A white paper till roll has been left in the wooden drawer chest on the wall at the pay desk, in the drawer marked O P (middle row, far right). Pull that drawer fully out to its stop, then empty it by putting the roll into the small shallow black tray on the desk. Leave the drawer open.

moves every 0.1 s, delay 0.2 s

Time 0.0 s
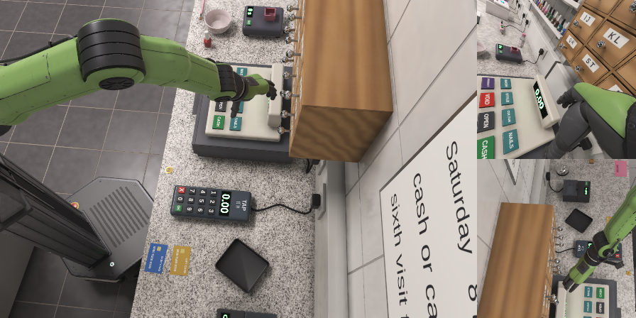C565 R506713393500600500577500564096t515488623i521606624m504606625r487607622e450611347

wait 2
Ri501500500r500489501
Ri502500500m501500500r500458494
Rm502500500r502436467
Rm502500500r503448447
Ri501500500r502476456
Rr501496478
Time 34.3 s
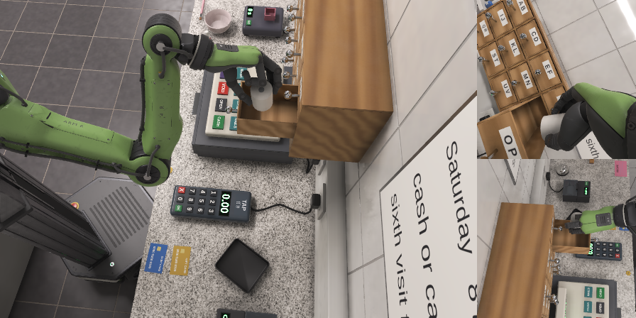C565 R510656359545579459588466532037t515520625i523570625m506575625r490542556e449685333

R507507462492508494500
R509516458491509494500
R512526458491508494500
R514533461492507495500
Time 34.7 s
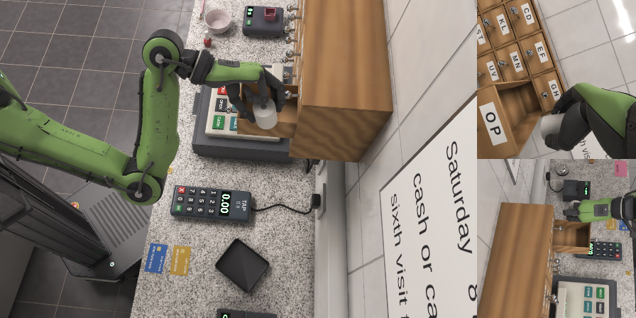C565 R512656347546573450589463528037t515520625i523570625m506575625r490542556e446684321

R515539467492504497500t499515497i500493499m500493498r499501500
R515543472493501499500
R514547478494498501500
R512551482495495502500
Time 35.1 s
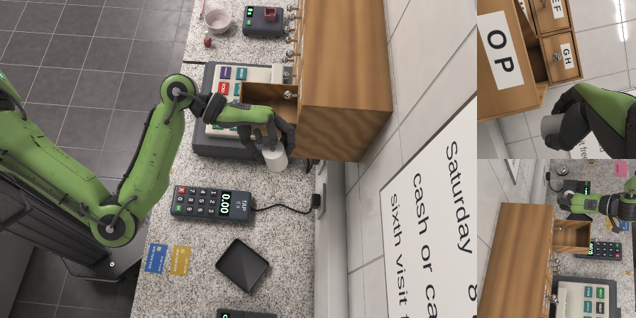C565 R518672329546562436588460525037t515520625i524570625m506575625r490543556e435677295

R509553486496492504500
R507554488497490505500
R505554490498488507500
R503554490498487508500
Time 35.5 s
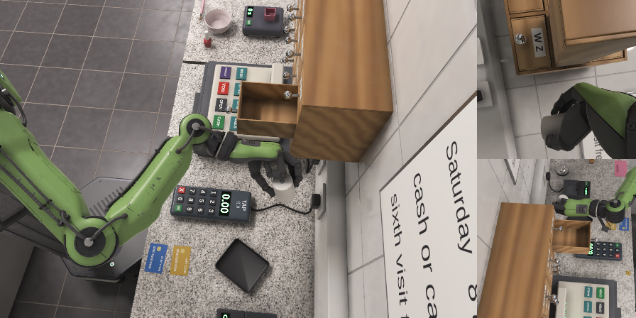C565 R523693321549559435587466535037t514520625i524570625m507575625r489543556e429670286

R501554489499486509500
R499553488501485510500
R496551487502484511500
R494548487502484511500t501515497i499494499
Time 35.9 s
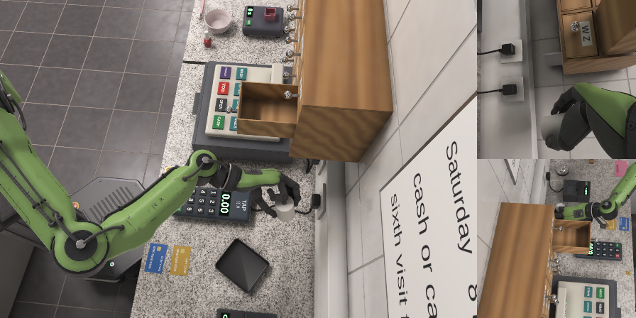C565 R525716316554563444582477552037t514520625i524570625m507575625r489543556e427666282

R492543486502484510500
R489540485503484510500
R486536483504483509500
R483533482504484508500
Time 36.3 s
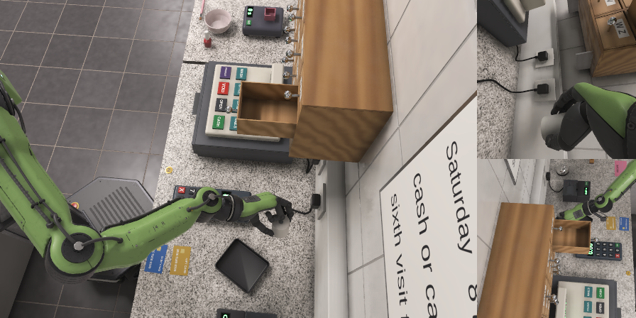C565 R522736310555573459570487570037t514520625i524570625m507575625r489543556e424667280

R480530482505484507500
R477526482505484506500
R474524481505485505500t502515497
R472521481505486504500
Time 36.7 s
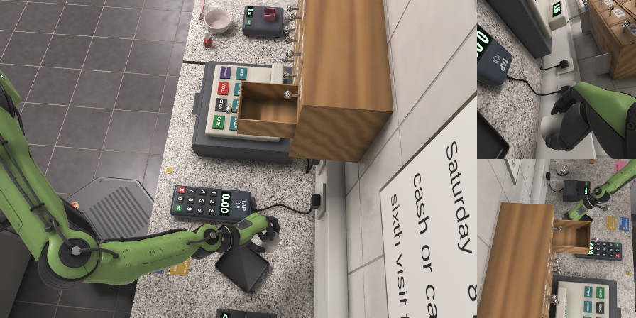C565 R516749304554580474556489582037t514520625i524570625m507575625r489543556e421669279

R473517483505488503500
R477512487504491501500
R483508491503494501500
R488505494502496500500
